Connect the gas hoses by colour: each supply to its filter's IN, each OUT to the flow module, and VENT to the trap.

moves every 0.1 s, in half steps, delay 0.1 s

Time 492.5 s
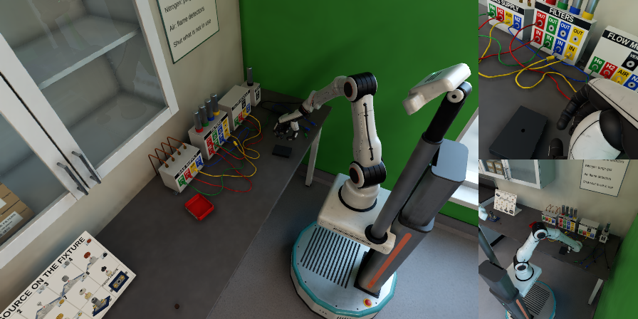C547 R544790553490596472406500535006t525547655i525587656m509561605r486557594l470555584e605663489

hold
hold
R501516498
R501534498
R501542498
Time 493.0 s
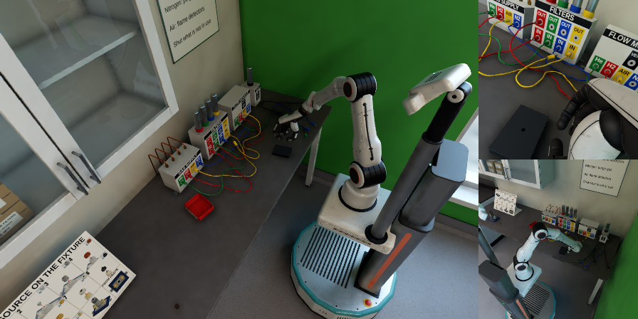C547 R544794553490595472406500535006t525547655i525587656m509561605r486557594l470555584e604665491

R499538497
R499530493
R497520489500498500500
R495508484502494501500
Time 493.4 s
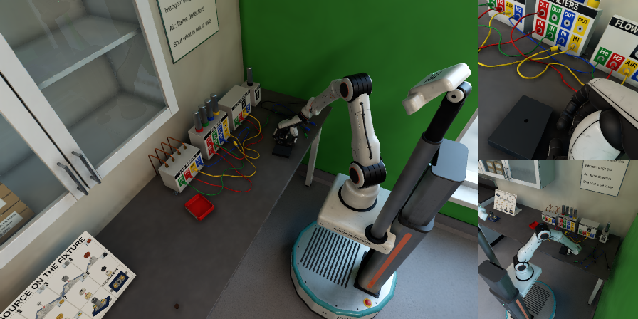C547 R543801552490595472406501535006t525547655i525587656m509561605r486557594l470555584e603667494

R491500479502488501500
R488496477500482500500
R484498479500474500500
R485498482500470500500
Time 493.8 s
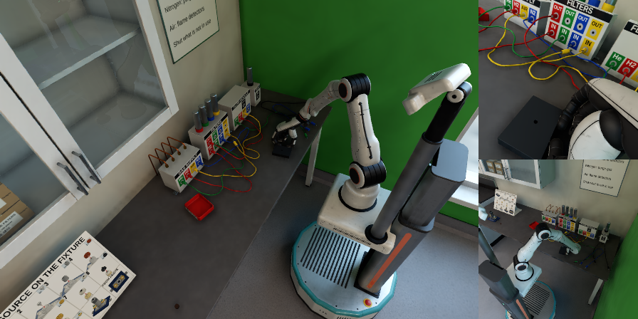C547 R541801548494596471402500522006t525547655i525587656m509561605r486557594l470555584e601668495

R484498479498468499500
R484498479498468499500
R486500480499468502500
R486500480499468502500
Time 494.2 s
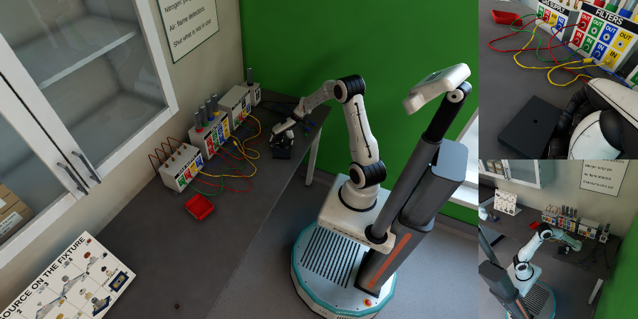C547 R538801544501596471400501500006t525547655i525587656m509561605r486557594l470555584e598671497

R486498480500468500500
R486498480498468499500
R488498481497472501500
R493500489499484502500
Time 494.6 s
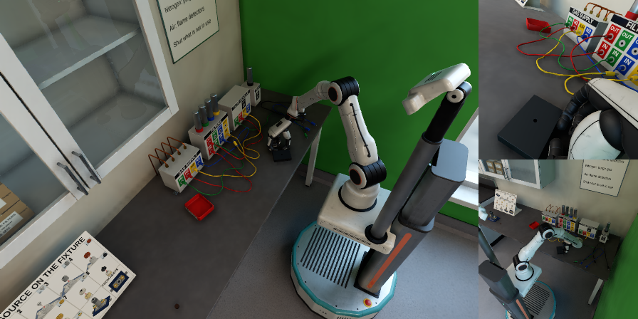C547 R535801540508595471403500474006t525547655i525587656m509561605r486557594l470555584e593675500

hold
hold
hold
R501498503t500498500i500501500
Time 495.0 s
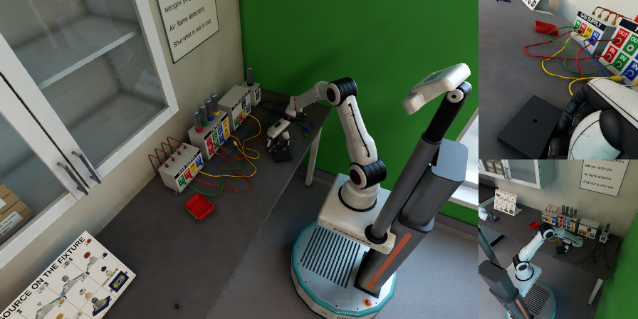C547 R534802539508596472404500471006t525547655i525587656m509561605r486557594l470555584e592675500

R500498504
R500498504
R502494501
R507470495
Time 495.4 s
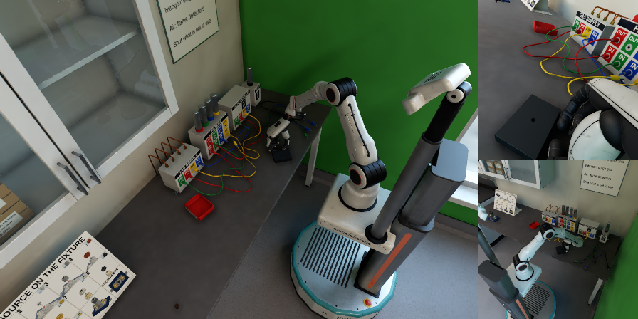C547 R534801540508595471404500472009t524545655i525588657m509562605r486557594l470555584e592676501

R513444489501502498500
R516428479498514492500
R514430471495528485500
R498450476493542480500
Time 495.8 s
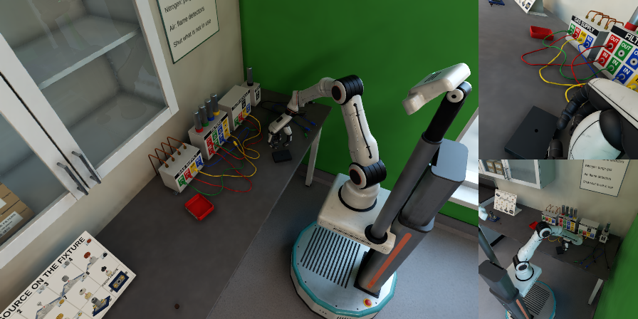C547 R537788536510595469402505483009t524545655i525588657m509562605r486557594l470555584e597667491

R478474483491550476500
R467486486491556476500
R466488490493556480500
R468488491497558485500
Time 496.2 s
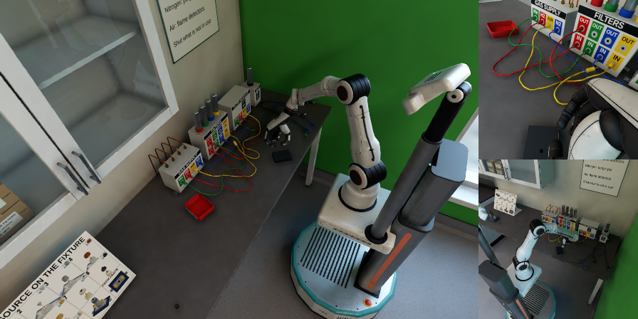C547 R531783533511590458405522522009t524545655i525588657m509562605r486557594l470555584e597662482

R470488492501558487500
R469488494505556487500
R470488497507554488500
R473490499509548489500
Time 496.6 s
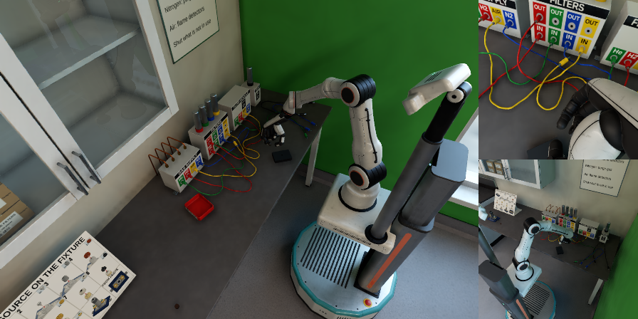C547 R524781532501590456425530559009t524545655i525588657m509562605r486557594l470555584e598657473

R478490499509542489500
R478492499509538489500
R478492499508538491500
R477492501508538491500
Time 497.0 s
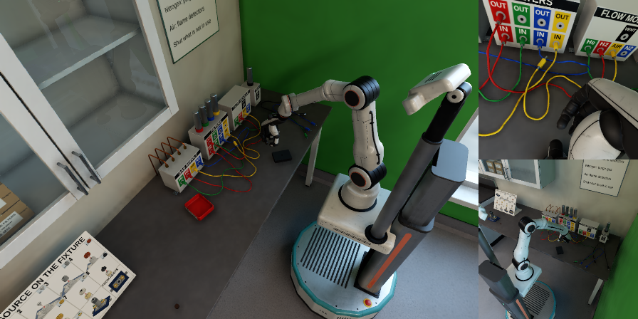C547 R519780532496592460447532578009t524545655i525588657m509562605r486557594l470555584e598655468

R476492502508540493500
R473492503508540493500
R473492503508540493500
R470492504509542496500
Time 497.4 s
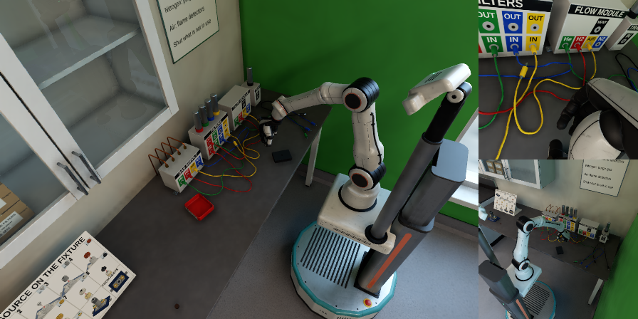C547 R512778533489594468479529593009t524545655i525588657m509562605r486557594l470555584e596655463

R469492506512542500500
R467492506513544501500
R464492507515546502500
R460490510517548503500
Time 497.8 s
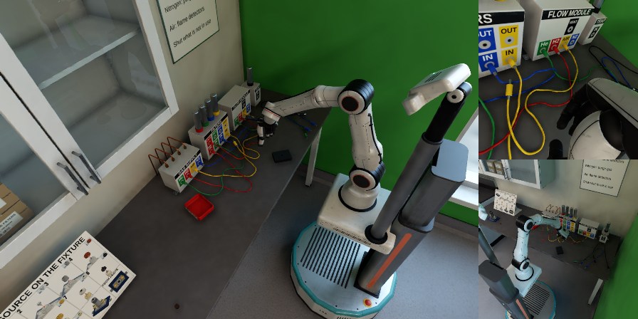C547 R505777535480596480506522597009t524545655i525588657m509562605r486557594l470555584e592656462

R456490509520552505500
R448490510521556507500
R445490508522556510500
R442490509523558513500
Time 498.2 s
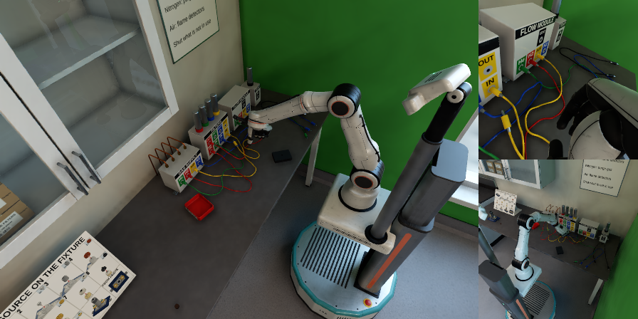C547 R492774539471596507548508587009t524545655i525588657m509562605r486557594l470555584e579661462

R442492509525556517500
R440498508525554517500
R443516507526550515500
R446538506527546513500
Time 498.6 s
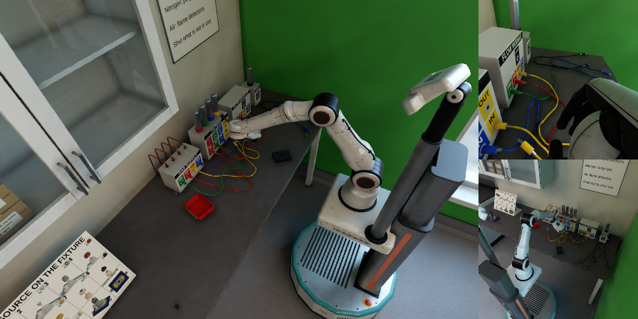C547 R479774542469588537579502562009t525545655i525588657m509562605r486557594l470555584e562672463

R463554504520534509500
R483558502511518504500
R496542502503506502500
R502516501
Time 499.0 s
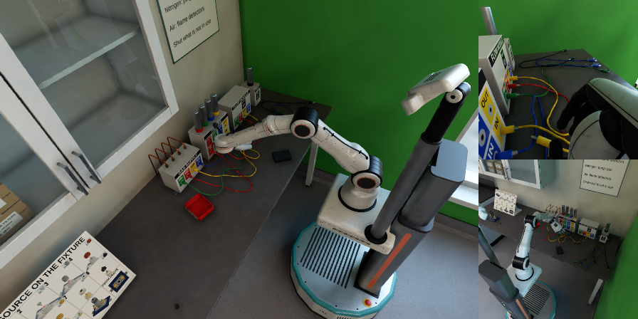C547 R473784544473582551588499548009t525545655i525588657m509562605r486557594l470555585e550685464

hold
hold
hold
hold
hold
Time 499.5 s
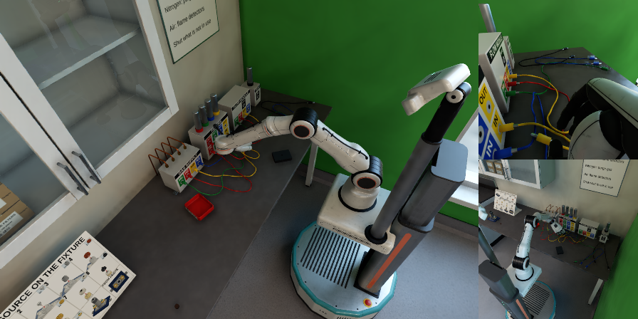C547 R473785543473582550588500548009t525545655i525588657m509562605r486557594l470555584e550685464

R503498502
hold
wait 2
R496506516
R492516530
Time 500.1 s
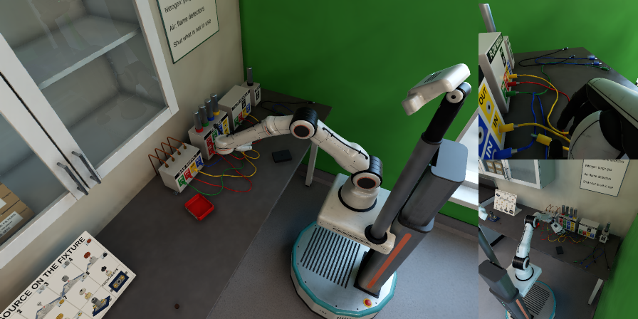C547 R473785544473582550588500548009t524545655i525588657m509562605r486557594l470555584e549686465

R491528532
R494532522
R499534511
R502530504
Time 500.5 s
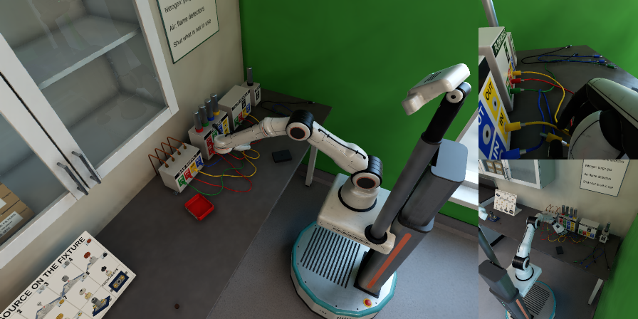C547 R471791550473583550588500548009t525545655i525588657m509562605r486557594l470555584e546692468

R502516501
hold
hold
hold
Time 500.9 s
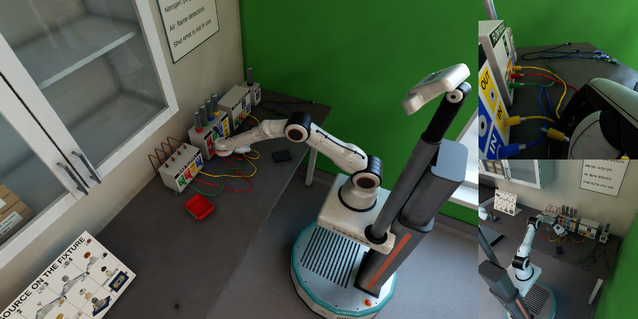C547 R471795550473582550588500548009t525545655i525588656m509562605r486557594l470555584e546693469

Rt500504500i500497500
Rt500506500i500495500
R503498499
Ri501495500
Rt500502500i501495500
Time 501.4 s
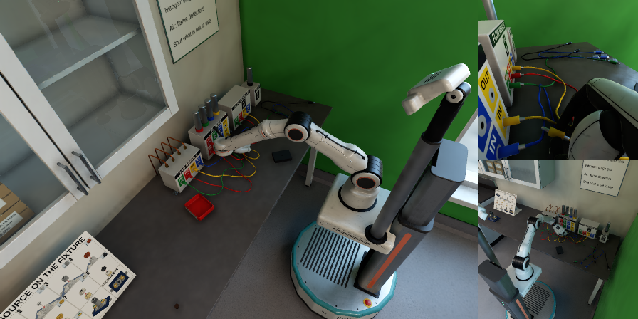C547 R471795550473582550588500548001t525550655i525584657m509561605r486557594l470555584e546693469

Rt500498500i500499500
Rt501512494i502487493m500500498r500501498l500500498
Rt503525486i505476485m500500495r500500496l501500496
Rt505534479i507468478r500500496
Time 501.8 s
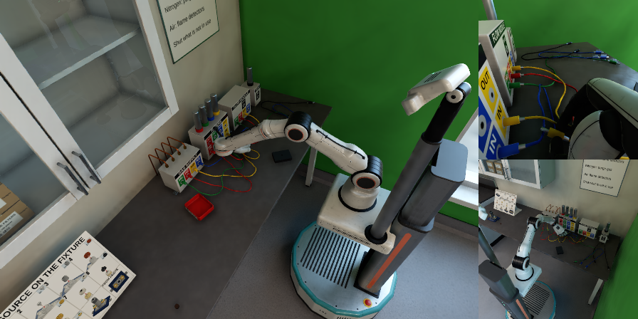C547 R471795550473582550588500548000t524552654i526580656m509561603r486557592l470555583e546693469

Rm500500495r500500496l501501496
Rm500500496r500500496l501501496
Rt505533480m500500496r500500496
Rm500500496r500501496l500501497
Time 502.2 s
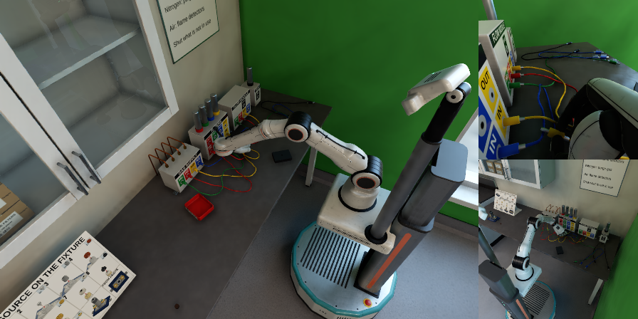C547 R471795550473582550588500548000t524552654i526580656m509562597r486557587l470556578e546693469

Rm500500496r499501496l500501497
Ri507469479m500500496r499501496l500501497
Rm500500496r499501496l500501497
hold
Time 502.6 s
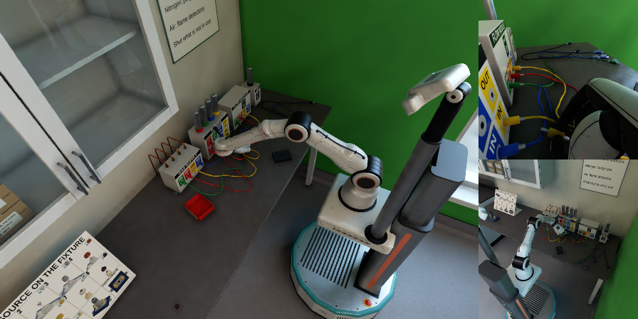C547 R471795550473582550588500548000t524553654i526580656m509562592r486558582l470558574e546693469

R502494501i507469478m500502498r500502498l500501498
R502472501
R503446499
R507424499498494499500t506533479m500501499r499502499l500501500
